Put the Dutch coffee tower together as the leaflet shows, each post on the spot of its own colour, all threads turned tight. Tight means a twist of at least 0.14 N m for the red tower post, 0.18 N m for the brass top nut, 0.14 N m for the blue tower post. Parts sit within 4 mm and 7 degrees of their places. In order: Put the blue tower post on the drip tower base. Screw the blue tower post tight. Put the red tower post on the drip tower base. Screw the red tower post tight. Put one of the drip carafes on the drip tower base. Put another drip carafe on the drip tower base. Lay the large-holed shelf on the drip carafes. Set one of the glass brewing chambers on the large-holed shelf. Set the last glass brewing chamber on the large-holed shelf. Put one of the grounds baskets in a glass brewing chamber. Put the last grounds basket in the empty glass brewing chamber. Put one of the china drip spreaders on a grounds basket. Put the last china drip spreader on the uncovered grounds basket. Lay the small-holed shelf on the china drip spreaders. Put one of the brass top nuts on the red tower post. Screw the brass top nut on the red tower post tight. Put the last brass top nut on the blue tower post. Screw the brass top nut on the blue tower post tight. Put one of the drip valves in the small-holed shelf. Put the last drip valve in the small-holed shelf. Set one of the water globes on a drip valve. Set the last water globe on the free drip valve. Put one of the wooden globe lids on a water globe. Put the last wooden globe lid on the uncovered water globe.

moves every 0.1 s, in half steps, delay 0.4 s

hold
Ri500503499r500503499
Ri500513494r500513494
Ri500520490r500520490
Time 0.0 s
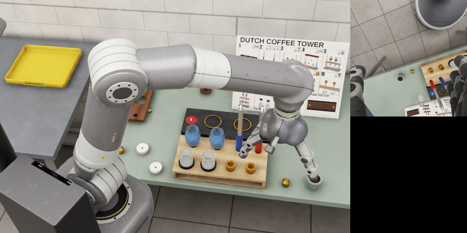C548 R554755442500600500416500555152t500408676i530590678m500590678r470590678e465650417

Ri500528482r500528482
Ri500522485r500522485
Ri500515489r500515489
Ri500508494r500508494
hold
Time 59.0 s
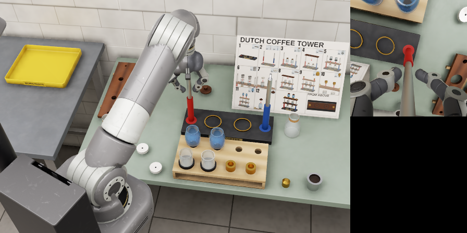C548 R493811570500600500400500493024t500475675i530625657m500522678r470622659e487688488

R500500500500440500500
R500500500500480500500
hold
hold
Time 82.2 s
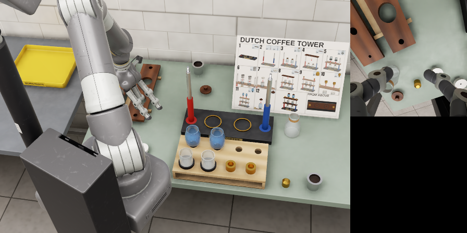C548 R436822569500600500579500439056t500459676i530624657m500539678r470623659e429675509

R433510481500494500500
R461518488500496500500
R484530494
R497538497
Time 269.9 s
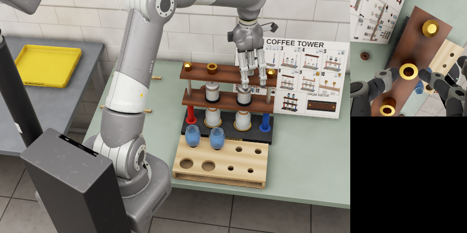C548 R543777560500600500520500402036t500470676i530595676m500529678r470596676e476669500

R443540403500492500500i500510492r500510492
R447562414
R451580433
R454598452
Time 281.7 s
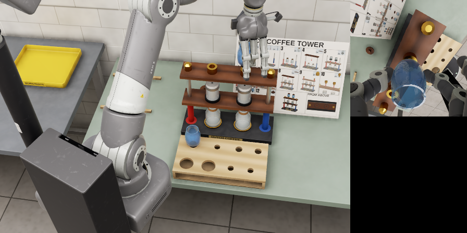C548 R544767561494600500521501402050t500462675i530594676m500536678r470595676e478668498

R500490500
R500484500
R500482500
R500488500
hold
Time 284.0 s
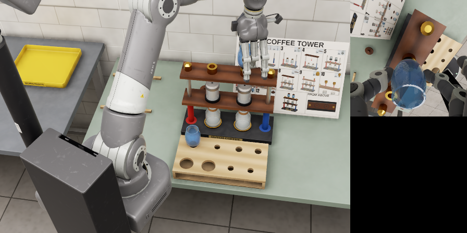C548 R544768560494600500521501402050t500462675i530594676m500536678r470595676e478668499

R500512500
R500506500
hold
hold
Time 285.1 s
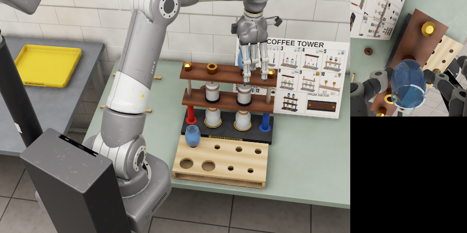C548 R544771560494600500521501402050t500462675i530594676m500535678r470595676e478669499

hold
R500502500t500506499m500489498
R501504498t500502500m500497500
Rt500499500m500501500
R498500499502502501500t500498500m500502500
R498486499t500497500m500504500
R501464498500500500500t500495500i500502499m500505500r500502499
R500434500t500490500i500516492m500510500r500515492
R499418502i500520489r500519489
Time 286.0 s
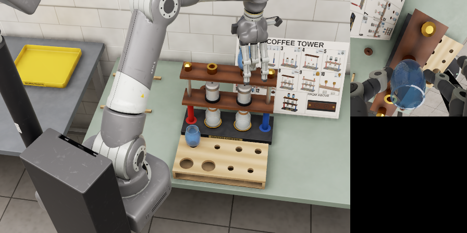C548 R544771560494600500520502402053t500461676i530594676m500537678r470595676e478669499

R498430499r500519489
R493458496499498502500i500516489r500515489
R474490491500494500500i500511492r500511491
R454516480498492499500i500509493r500508493
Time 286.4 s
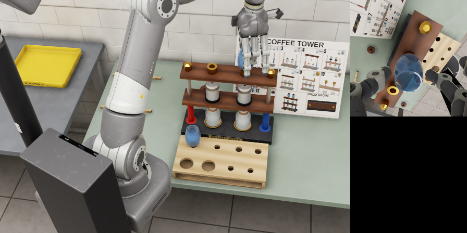C548 R544761560494600501520502402066t500455676i530602672m500544678r470603673e477667497

R436542465500490497500
R429562451500488497500i500503497
R428572443500490497500
R428574440500492497500r500501499
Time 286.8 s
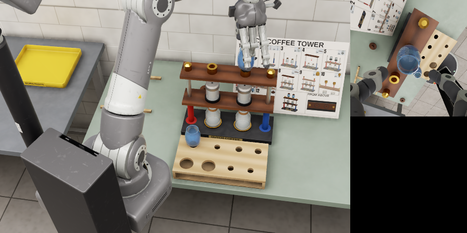C548 R540754559494600500523502403074t500450676i530621660m500548678r470621660e475664494

R428578443500492497500
R430582447500492497500
R432586451500494497500
R434592458500494497500
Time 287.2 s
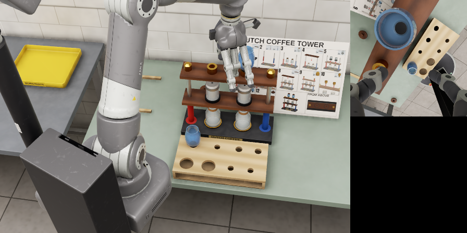C548 R525768548496600500530501405074t500450676i530624657m500548678r470624657e466657485

R433596471500498497500
R439598483500502497500
R450600495498504499500
R463594501500506500500
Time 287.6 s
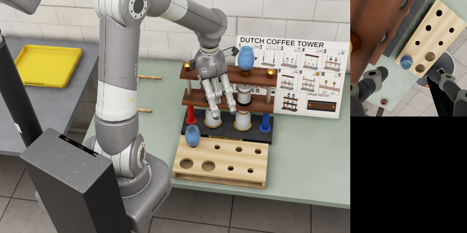C548 R509787536498600500536501407074t500450676i530625657m500548678r470625657e461653480

R480574502
R494548501
R500522500
hold
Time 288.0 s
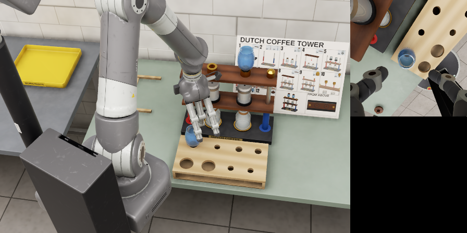C548 R497809534500600500534500406074t500450676i530625657m500548678r470625657e460658489

R500500500
hold
hold
hold
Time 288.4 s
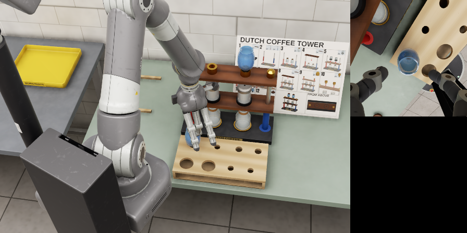C548 R495818534500600500533500406074t500450676i530625657m500548678r470625657e463663497

R500516500t500505500m500495500
R498536499
R500558500t500505500m500495500
R499570502t500505500m500495500
R500562500t500505500m500495500
R500542500t500505500m500495500
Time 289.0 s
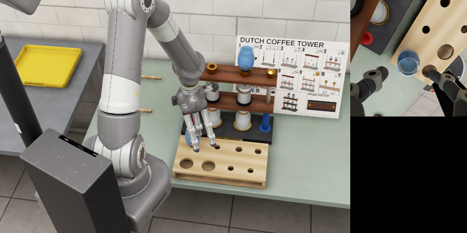C548 R495821534500600500533500406071t500451676i530625657m500546678r470625657e464664498

R500520500t500505500m500495500
Rt500505500m500495500
Rt500505500m500495500
Rt500501500m500499500
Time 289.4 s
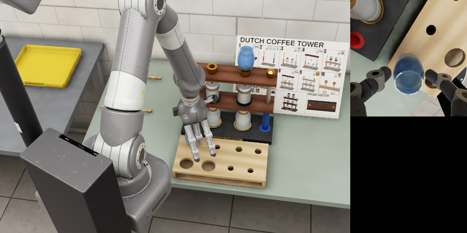C548 R495834534500600500533500406060t500457676i530625657m500540678r470625657e470672507

Rt500503500i500499501m500494499r500499501
Rt500506498i500494505m500489497r500494505
R500496500t500510498i500493506m500484496r500493506
R500480500i500492506r500492506
R501460498t500510498i500492506m500485497r500492506
R503430500i500492506r500492506e469454456
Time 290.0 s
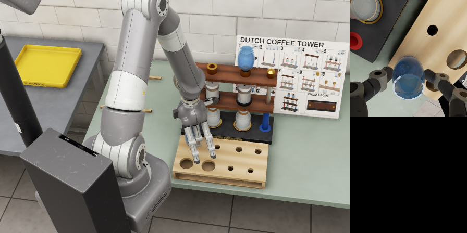C548 R495836534500600500533500406053t500461676i530625657m500537678r470624657e471674508

R506404499498496499500i500492505r500492505e462442437
R511388499498494499500i500492505r500492505e462440427
R516384503499492502500t500510498i500492505r500492505e469446422
R522384511499492502500i500492505r500492505
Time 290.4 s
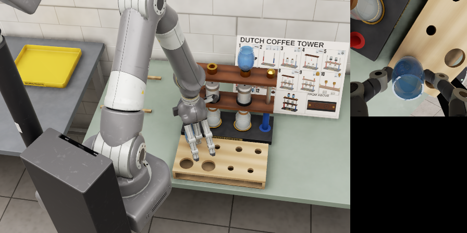C548 R495831534500600500533500406050t500461676i530616664m500535678r470616664e469671506

R526384519i500492505r500492505
R527386533i500491504r500491504
R530392546500502500500
R531398554500504500500i500495502r500495502
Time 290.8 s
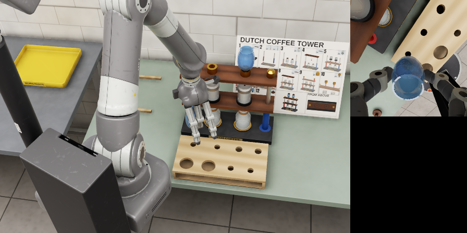C548 R497808534500600501537501407050t500461676i530607670m500535678r470607670e461658490

R532400558497506500500
R535406568
R535414573500504500500
R534428572500504500500
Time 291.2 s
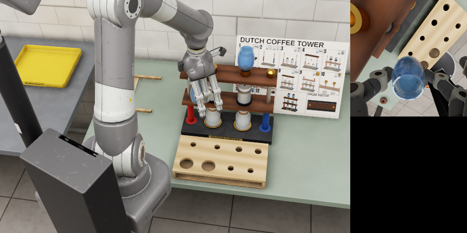C548 R503783541500600501538501408050t500462676i530596675m500535678r470596675e458652478

R530444564
R520474545500502500500
R511500527
R505520512
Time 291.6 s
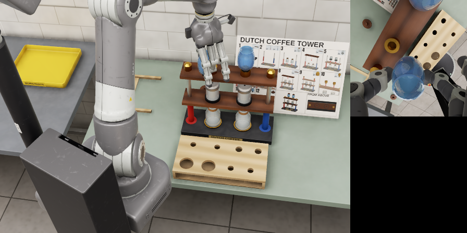C548 R511762555500600500535500406050t500462676i530595676m500535678r470595676e459654481

R502530504
R500522500
hold
hold
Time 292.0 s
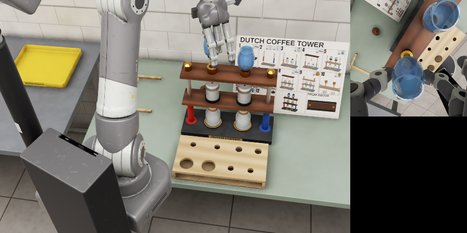C548 R515756565500600499533499406050t500462676i530595676m500535678r470595676e461658488

hold
R499502502
R495506503
R496512502
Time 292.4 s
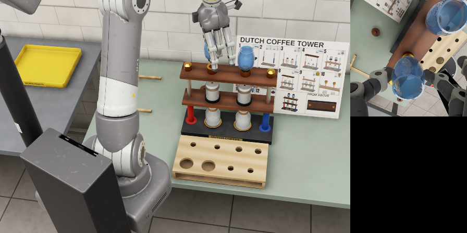C548 R516760566500600499533499406050t500462676i530595676m500535678r470595676e461658490

R497518500
R500524500
R501528498
R501526498
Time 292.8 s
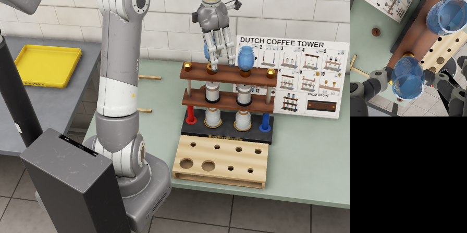C548 R515761566500600500533500406050t500462676i530595676m500535678r470595676e461659490

R500520500
R500510500
hold
hold
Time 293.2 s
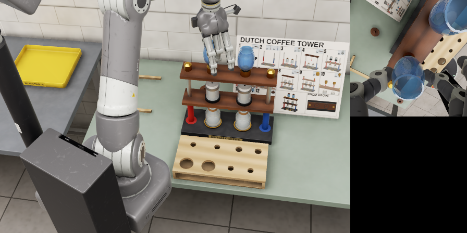C548 R515766566500600500533500406050t500462676i530595676m500535678r470595676e462659492

Rt500507499m500489498
Rt500502500m500496500
Rt500499500m500501500
R500498500t500498500m500502500
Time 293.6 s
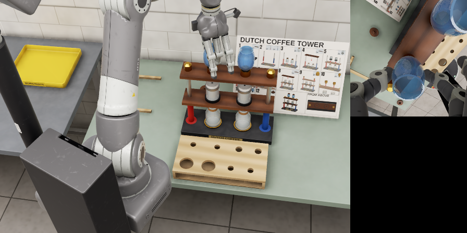C548 R515768566500600500533500406050t500462676i530595676m500535678r470595676e462660493

R500482500t500497500m500503500
R500462500t500496500m500504500
R501440498t500492500i500514493m500508500r500514493
R498432499i500517491r500517491
R490448497500498500500t500495500i500521488m500505500r500521488
R478480492500496500500i500517488r500517488
R455512486500490500500i500513490r500513490
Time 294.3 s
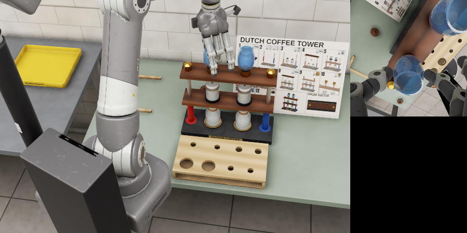C548 R515764566500600500533500406056t500459676i530595676m500539678r470595676e461659491

R431540477499484502500i500508493r500508493
R412556471497482500500r500505496
R402566471498480499500
R400570474500478500500i500501499r500501499
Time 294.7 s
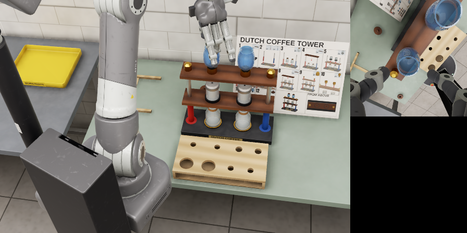C548 R513754565500600500534500406069t500453676i530616664m500545678r470616664e460656486

R400572477500476500500
R400574477498476499500
R400572477498478499500r500503497
R400572474499478502500
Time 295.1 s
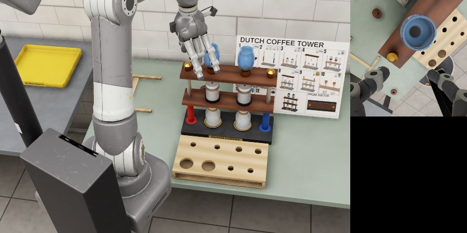C548 R494765560501600499547499412069t500453676i530624658m500545678r470625657e454653480

R402572473499478502500
R401572475500476500500
R400572477500476500500
R401572475500478500500
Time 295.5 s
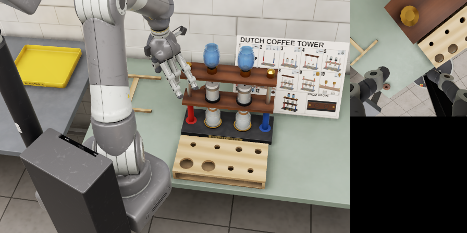C548 R472782554502600499562498422069t500453676i530624657m500545678r470621660e449653480

R403572476500478500500
R401572475500478500500
R401572475500478500500
R403572476502478501500
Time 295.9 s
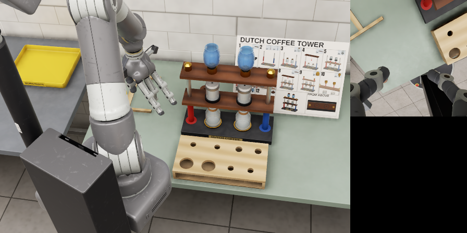C548 R450798549502600498575497434069t500453676i530624657m500545678r470622659e443655484

R403574476502476501500
R403574476500476500500
R405574476500478500500
R424572481500484500500
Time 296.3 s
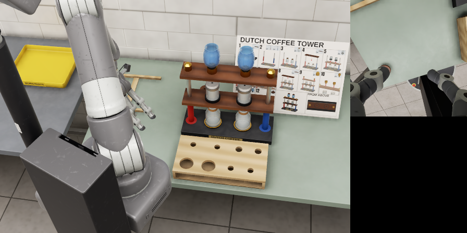C548 R428814544503600498585496448069t500453676i530624657m500545678r470622659e433661493

R449566486502488501500
R477556494
R496544499
R502524501
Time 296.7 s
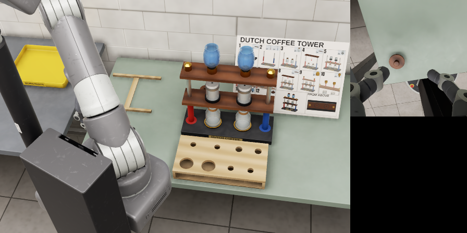C548 R406831539504600498593496464069t500453676i530624657m500545678r470622659e417672501

hold
hold
hold
R500500500
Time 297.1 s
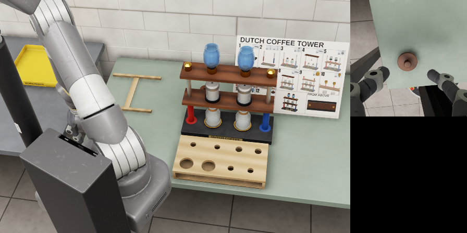C548 R399844537504600499595496469069t500453676i530624657m500545678r470622659e409681507

R500506500t500505500m500495500r500502498
R498516499
R498532499t500505500m500495500
R500546500t500505500m500495500r500503497
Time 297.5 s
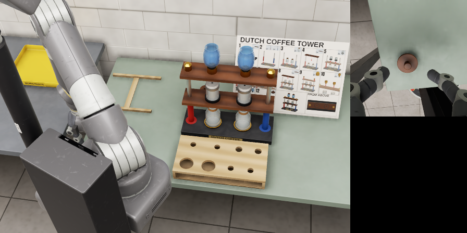C548 R400845537503600499595497469069t500453676i530624657m500545678r470622659e409682507

R500546500t500505500m500495500
R500536500500500500500t500505500m500495500
R501522498t500505500m500495500
R500508500t500505500m500495500
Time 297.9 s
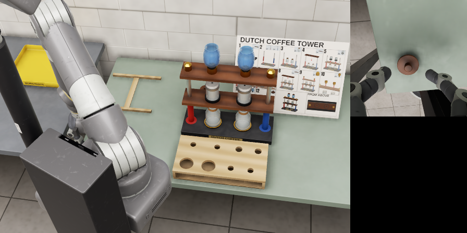C548 R399849537503600499595497469061t500456676i530624657m500541678r470621660e408685509

Rt500505500m500494500
Rm500494500
Rt500505500m500494500
Rt500502500m500496499r500503497
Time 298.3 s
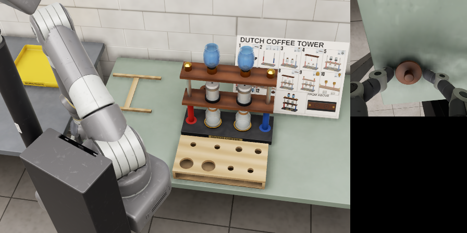C548 R399856537503600499595497469051t500461676i530624657m500536678r470621660e406692513

Rt500506499i500495505m500491497r500501499
R501494498t500510497i500493506m500486495r500496503
R501476498i500493506r500493505
R509450502t500512497i500492506m500486496r500493505
R525428505498504499500t500511498i500492506r500496503e537440474
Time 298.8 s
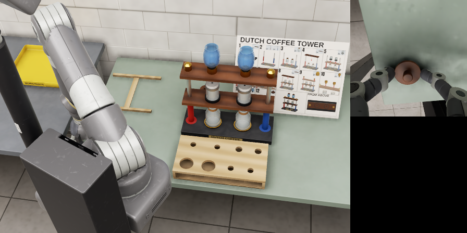C548 R399856537502600499595497469045t500463676i530624657m500531679r470621661e407692514

R548416511500508500500i500492506r500499500
R571414518500512500500t500510498i500492505r500501499
R583414522498514499500i500492505r500501499
R587416523498514499500i500493504
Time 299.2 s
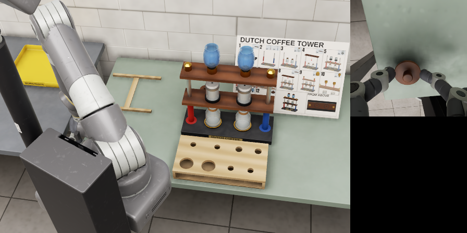C548 R400851537503600499595497469043t500464675i530617663m500530678r470610669e408687511

R589418522500514500500i500492504
R589418522500514500500
R589416522498516499500i500494503
R589416524498516499500i500494503
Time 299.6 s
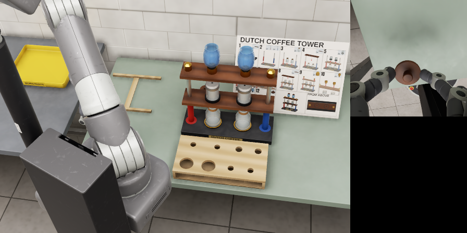C548 R414832540503600499592497461042t500464676i530607670m500530678r470604673e422672504

R589418524498514499500
R590420523498514499500
R590420523498514499500
R589418524500514500500
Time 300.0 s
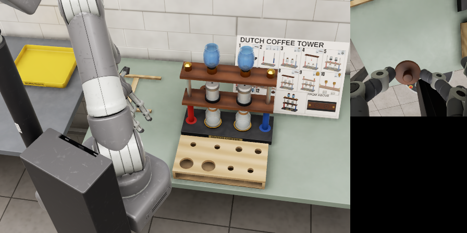C548 R433814545503600499587497451042t500464676i530599674m500530678r470603673e436661493

R589418524500516500500
R590420523498516499500
R590420523498514499500
R589418524500514500500
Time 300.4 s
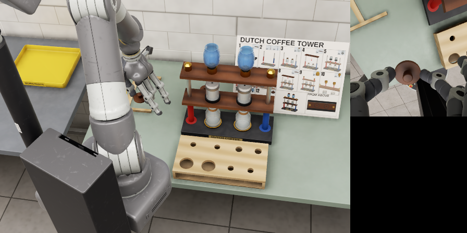C548 R453795550503600498581497441042t500464676i530595676m500530678r470603673e445654484

R589418524500514500500
R590420523498514499500
R592424524498516499500
R595426524500516500500
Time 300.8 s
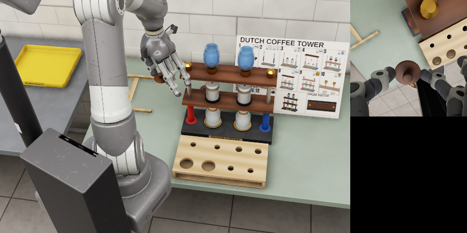C548 R473777555502600498574497432042t500464676i530595676m500530678r470603673e450652478

R592432524500514500500
R589444522498512499500
R573464519500510500500
R548488514500508500500
